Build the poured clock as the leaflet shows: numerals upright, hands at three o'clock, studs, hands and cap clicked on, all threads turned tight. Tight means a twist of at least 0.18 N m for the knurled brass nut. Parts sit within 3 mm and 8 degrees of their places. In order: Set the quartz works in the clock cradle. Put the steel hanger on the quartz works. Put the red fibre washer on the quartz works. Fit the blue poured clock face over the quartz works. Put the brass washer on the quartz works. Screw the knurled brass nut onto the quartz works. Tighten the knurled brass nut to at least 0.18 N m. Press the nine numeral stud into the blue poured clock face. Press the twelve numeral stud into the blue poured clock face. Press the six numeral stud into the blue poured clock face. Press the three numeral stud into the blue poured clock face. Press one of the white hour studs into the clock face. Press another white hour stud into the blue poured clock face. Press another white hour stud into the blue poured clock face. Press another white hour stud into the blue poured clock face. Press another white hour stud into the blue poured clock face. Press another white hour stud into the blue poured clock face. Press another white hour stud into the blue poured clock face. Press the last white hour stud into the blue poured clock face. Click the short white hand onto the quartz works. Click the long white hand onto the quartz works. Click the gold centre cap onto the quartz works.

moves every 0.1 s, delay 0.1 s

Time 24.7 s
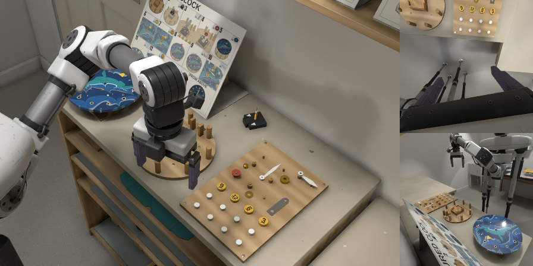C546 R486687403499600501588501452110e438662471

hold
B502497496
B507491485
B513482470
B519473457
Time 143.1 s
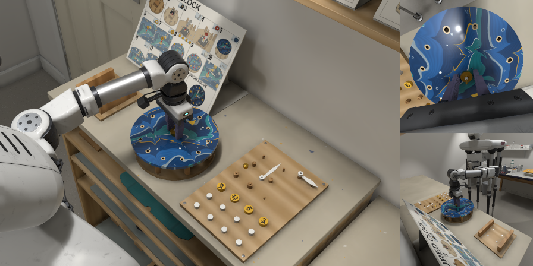C546 R485741485499600500427500568032e411693436

R500500500500449500500
R500500500500449500500
R500500500500448500500
R500500500501451500500
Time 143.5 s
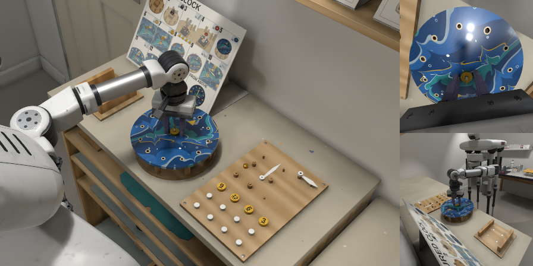C546 R485741485499600500401499489032e411690436

R500500500501469500500
R500500500500489500500
hold
R500500500500500500481
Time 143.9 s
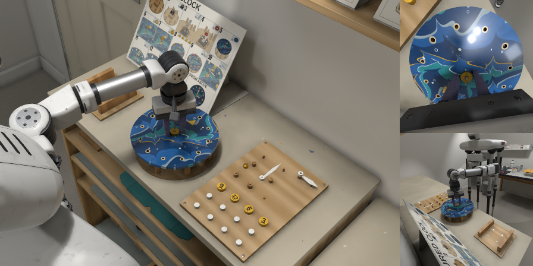C546 R485741485499600500404499471032e411689436

hold
hold
hold
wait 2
R500500500500504500500
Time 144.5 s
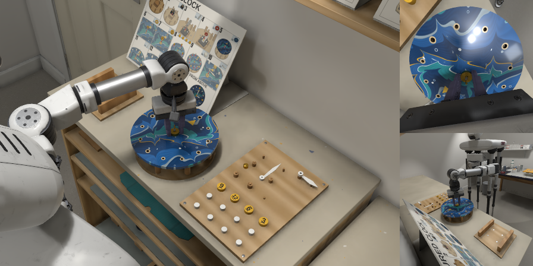C546 R485741485499600500404499471025e411689435

R500500500500521500500
R500500500500540500500
R500500500500550500500
R500500500500552500500
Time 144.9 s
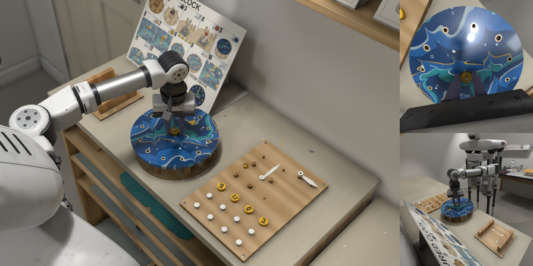C546 R485741485499600500401499510025e410691436

R500500500500552500500e502509503
R500500500500551501500
R500500500500551500500
R500500499500549500500
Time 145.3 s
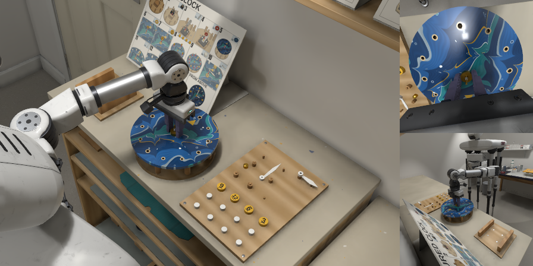C546 R485741485499600500435499576025e410694436

R500500499500537500500
R500500500500524501500
R500500500500517501500
R500500500500516500500
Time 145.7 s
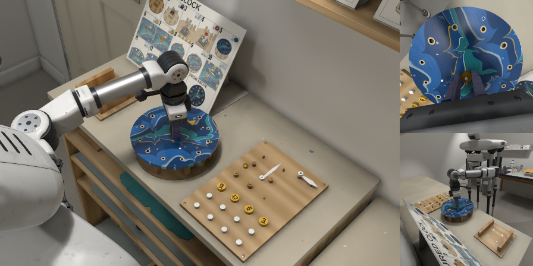C546 R485741485499600500482500598025e411694437

R500500500500516500500
R500500500500516500500
R500500499500515500500
R500500499500515500500
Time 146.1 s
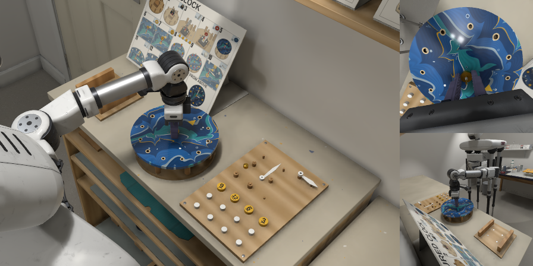C546 R485741485499600500503500600025e410695437

R500500500500516500500
R500500500499516500500
R500500500500516500500
R500500499500516500500
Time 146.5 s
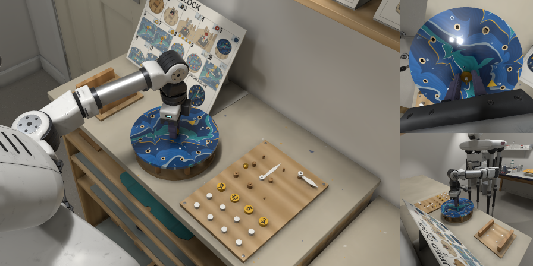C546 R485741485499600500526500597025e410695437

R500500499500515500500
R500500499500515500500
R500500500500516500500
R500500500500516500500
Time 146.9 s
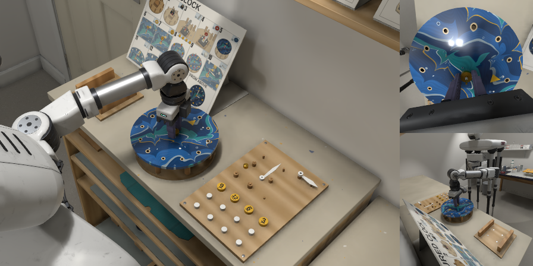C546 R485741485499600500547500588025e410696437

R500500499500516500500
R500500499500516500500
R500500499500516501500
R500500500500516501500
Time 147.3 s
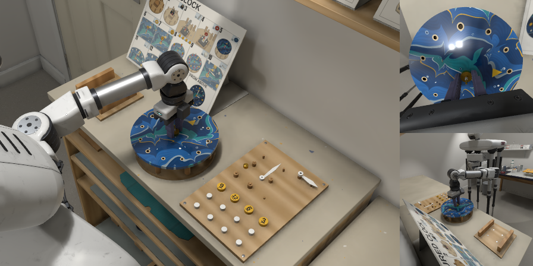C546 R485741485500600500567500574024e410696437

R500500500499515500500
R500500500499515500500
R500500500500516500500
R500500500500515500500
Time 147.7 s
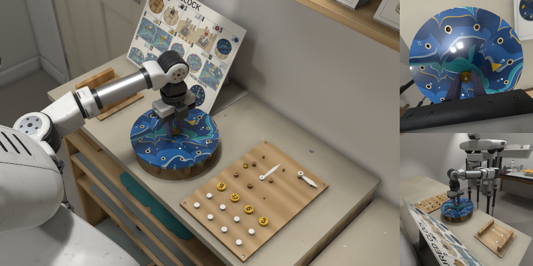C546 R485741485499600500582501557023e411697437

R500500500500512500500
R500500500500508500500
R500500500500499500500
hold
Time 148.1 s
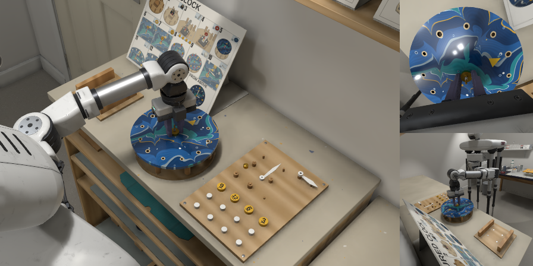C546 R485741485499600500589501545023e411697437

hold
hold
hold
R500500500500503500500
R500500500500507500500
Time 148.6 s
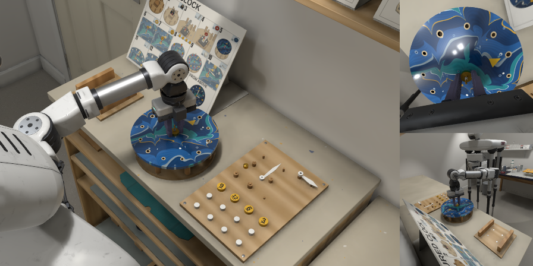C546 R485741485499600500589501545023e411697437

R500500500500510500500
R500500500500509500500
R500500500500506500500
hold
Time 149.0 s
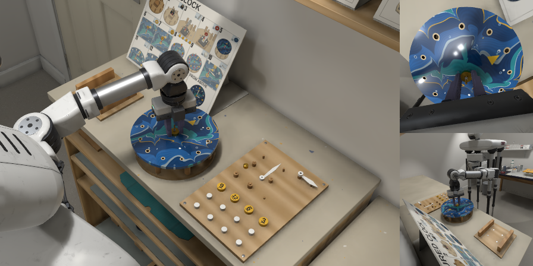C546 R485741485499600500593501536023e411697437

hold
R500500500500501500512
hold
hold
hold
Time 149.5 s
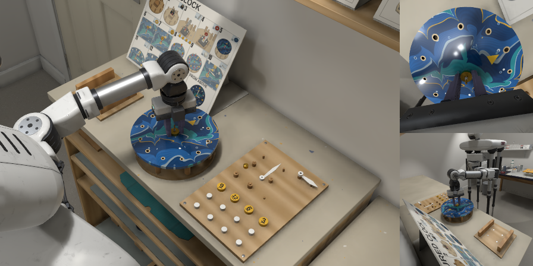C546 R485741485499600500593501536035e411697437

R500498500
R500490500
R501480499
R504467496e505471497
